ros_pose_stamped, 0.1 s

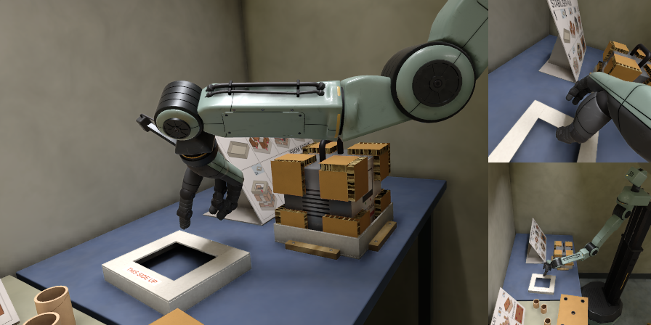R 713 126 98, 37 3 -93, -15 -98 -9, 67, tips 19 13 149, 31 99 150, 8 99 150, -13 48 80. Base. Camera 249 681 354, 53 -82 -22, -85 -52 -10
pose: {position: {x: 0.7133, y: 0.1262, z: 0.0984}, orientation: {x: -0.978, y: 0.082, z: -0.187, w: 0.030}}
gripper: {position: 0.0674}
thumb: {thumb_x: 0.0194, thumb_y: 0.0126, thumb_z: 0.1487}
index: {index_x: 0.0306, index_y: 0.0989, index_z: 0.1502}
middle: {middle_x: 0.0080, middle_y: 0.0993, middle_z: 0.1498}
ring: {ring_x: -0.0135, ring_y: 0.0484, ring_z: 0.0796}
base: {forward: 0.0000, left: 0.0000, turn_left: 0.000}

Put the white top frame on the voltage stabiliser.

pose: {position: {x: 0.7186, y: 0.1271, z: 0.0833}, orientation: {x: -0.975, y: 0.109, z: -0.194, w: 0.033}}
gripper: {position: 0.0671}
thumb: {thumb_x: 0.0194, thumb_y: 0.0129, thumb_z: 0.1479}
index: {index_x: 0.0306, index_y: 0.0981, index_z: 0.1502}
middle: {middle_x: 0.0080, middle_y: 0.0998, middle_z: 0.1498}
ring: {ring_x: -0.0134, ring_y: 0.0483, ring_z: 0.0804}
